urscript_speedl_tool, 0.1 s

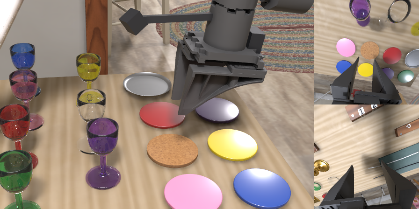R 107 302 -79, -4 100 5, 0 -5 100, 75. L 50 320 531, -11 99 -6, -18 4 98, 40. Camera 422, 3 53 85, 100 -5 0

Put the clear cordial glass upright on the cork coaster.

speedl(in_tool([0.000, 0.000, 0.000, 0.00, 0.00, 0.00]), a=5) # right
rq_move(0) # right
speedl(in_tool([0.027, 0.103, 0.059, 0.12, 0.33, -0.55]), a=5) # left
rq_move(118) # left
